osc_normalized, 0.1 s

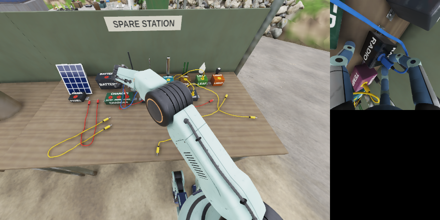R 693 398 79, 73 1 -69, 69 0 73, 65, tips 0 -81 147, 17 9 146, -18 10 147. Base. Head -3 54. Camera 57 207 581, 58 -3 -81, -5 -100 0

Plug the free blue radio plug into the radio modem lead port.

[-0.005, 0.005, 0.040, 0.000, 0.000, 0.000, 0.07, 0.000, 0.000, 0.000, 0.010, 0.005, 0.004, 0.000, 0.000, 0.000, 0.000, 0.000, 0.000, 0.000, 0.000]
